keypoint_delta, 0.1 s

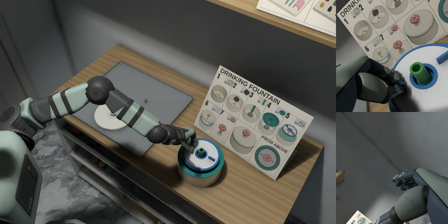R -72 852 165, 47 -16 87, 88 -4 -48, 81, tips 13 -10 103, 18 89 104, 3 90 105, -11 90 102. L 87 1069 739, 20 98 -6, -49 5 -87, 0, tips 13 -34 104, 21 -43 106, 6 -45 104, -8 -37 47. Camera 1193, 0 76 65, 100 0 0

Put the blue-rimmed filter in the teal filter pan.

R500500500500500500500500500 L500511500t507466480i494519490m498515491r500500500
